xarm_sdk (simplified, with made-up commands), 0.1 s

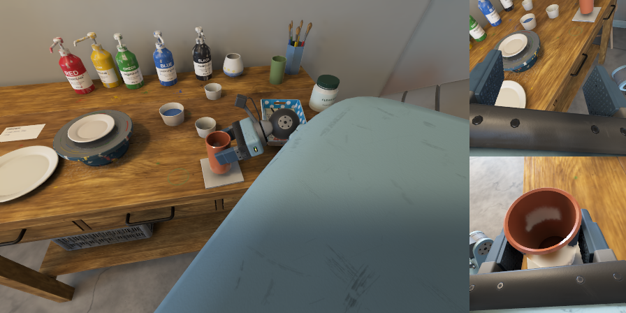R 366 -378 93, 68 66 -33, 69 -73 -2, 61. L 612 89 264, -18 -96 -21, -87 26 -43, 94. Camera 112 -66 497, 38 -56 -74, -83 -56 0
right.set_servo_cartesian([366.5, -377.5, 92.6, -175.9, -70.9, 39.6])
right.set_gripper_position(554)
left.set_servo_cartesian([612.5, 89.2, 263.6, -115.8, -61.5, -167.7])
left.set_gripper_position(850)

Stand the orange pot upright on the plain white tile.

right.set_servo_cartesian([367.2, -376.2, 80.3, -178.6, -71.8, 42.6])
right.set_gripper_position(507)
left.set_servo_cartesian([612.2, 89.4, 263.7, -115.7, -61.5, -167.7])
